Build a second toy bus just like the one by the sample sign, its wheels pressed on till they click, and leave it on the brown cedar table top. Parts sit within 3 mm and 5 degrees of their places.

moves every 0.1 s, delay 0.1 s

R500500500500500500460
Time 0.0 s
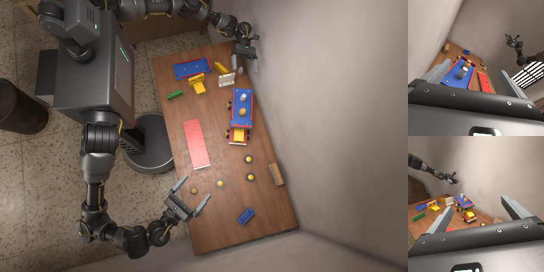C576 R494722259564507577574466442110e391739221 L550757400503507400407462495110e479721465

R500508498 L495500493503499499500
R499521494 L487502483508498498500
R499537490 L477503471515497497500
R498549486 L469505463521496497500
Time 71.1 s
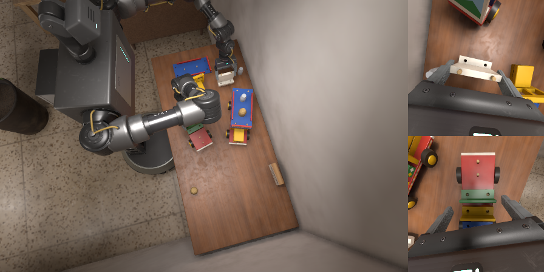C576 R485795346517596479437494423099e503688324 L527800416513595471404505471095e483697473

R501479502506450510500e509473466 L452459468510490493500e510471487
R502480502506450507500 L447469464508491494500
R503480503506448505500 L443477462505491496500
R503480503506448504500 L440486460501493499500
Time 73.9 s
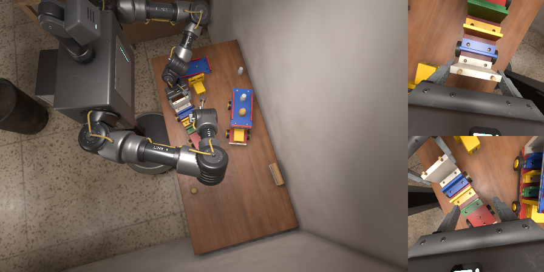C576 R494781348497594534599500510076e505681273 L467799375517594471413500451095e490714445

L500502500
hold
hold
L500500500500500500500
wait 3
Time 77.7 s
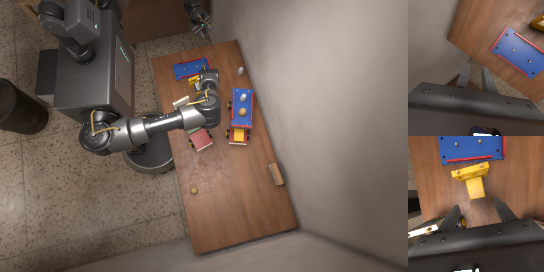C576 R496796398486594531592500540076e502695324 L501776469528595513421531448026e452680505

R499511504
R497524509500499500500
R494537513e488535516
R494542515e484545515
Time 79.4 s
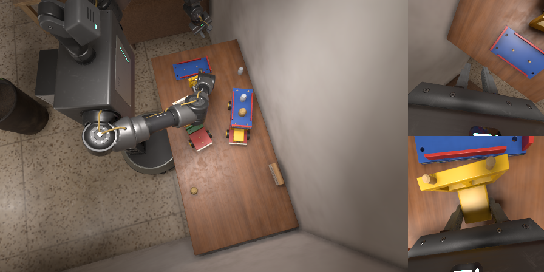C576 R492823407486594531591500541056e490722335 L501776469528595513421531448026e452680505

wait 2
R500487497500500499500 L491511495497492499500
R501472493500501498500 L481522490494481498500
R503455484499501495500 L470535486489467496500
R503446476498502492500 L465539483486457495500
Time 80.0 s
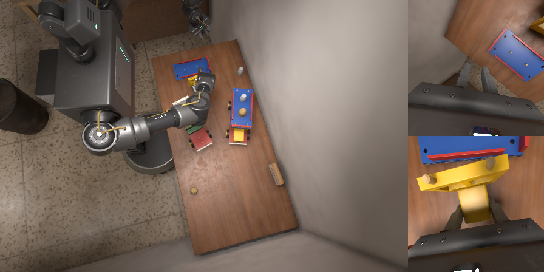C576 R492816405488594531591498540056e495716330 L496781467528595512430529434026e452686505

R504439469497502489500 L462543482483450494500e496533500
R504437466497502488500 L463542482482449494500e494533499
R504437463496502488500 L463545482482449493500e491537500
R504439461496502490500 L465547483484454494500e488540501
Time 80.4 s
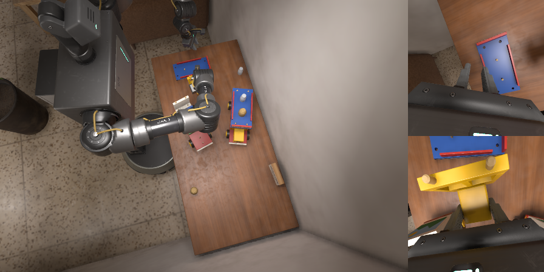C576 R494791392505596528591484538056e503697319 L481800459529595509495511401026e451699505

R504443456497501492500 L474543487488468496500e488536498
R504449450497500494500 L487534493494484498500
R504462442498499497500 L497519497498494499500
R504476435 L500508498
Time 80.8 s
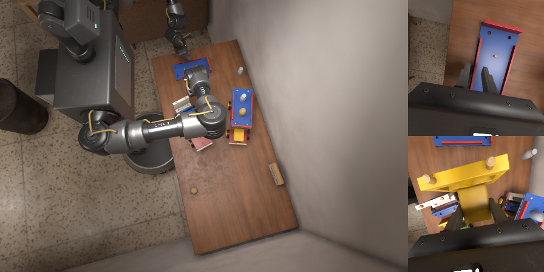C576 R495772377514596525590477538056e507679305 L474813456529595508525500403026e448710504

R503496431500498503500
R501512431500497505500
R500529436501496508500e490523425
R499539441501496510500
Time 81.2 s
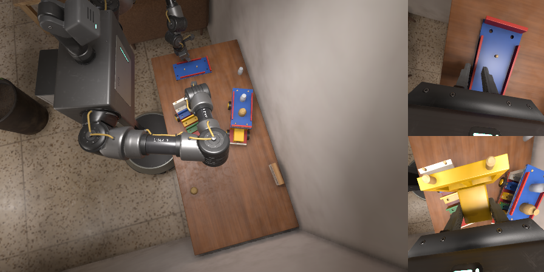C576 R496774348508596525589482542056e505682277 L474814455530595508526500403026e448710504

R499546447502496512500
R498550452503495512500
R498553459503495512500
R498553466503496511500
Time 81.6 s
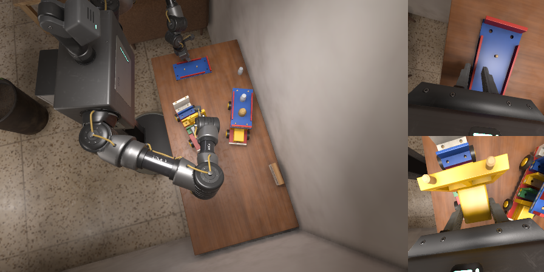C576 R496790331493596528588493546056e498696256 L474814455530595508526500403026e448710504

R499546479502498507500
R499535491501499503500
R500519498 L499500501
R500507501
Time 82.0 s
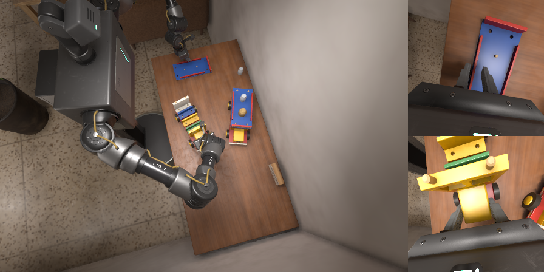C576 R496807324483594529587500549056e495706254 L474814455530595508526500403026e448710504

hold
hold
hold
R500500499
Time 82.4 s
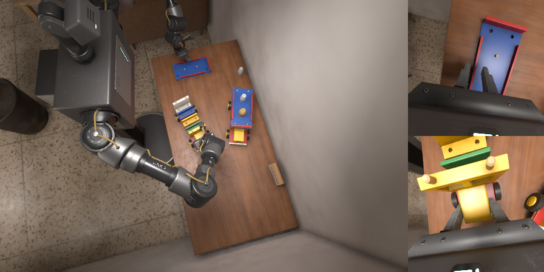C576 R496807324484594529587500549056e495706254 L474814455530595508526500403026e447710504

R501502499
R501504499
R500505500
R499505500
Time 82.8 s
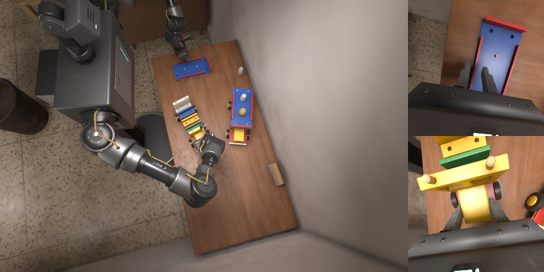C576 R496808324484594529587500549056e495707255 L474814455530595508526500403026e447710504

R500506500
R500507499
R501506499
R500505499
